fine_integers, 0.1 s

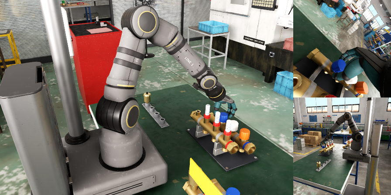R 499 61 99, -1 0 -100, 100 -3 -1, 44, tips 13 11 104, 21 67 105, 6 68 105. Base. Camera -75 -594 620, 32 83 -46, 93 -37 -4
49866,6074,9933,-22457,-21899,174,4393,1257,1093,10449,2050,6720,10516,564,6771,10501,0,0,0

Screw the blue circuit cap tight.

49922,6071,10206,-19949,-24226,50,4379,1245,1115,10448,2050,6728,10514,567,6778,10496,-7,-7,-3
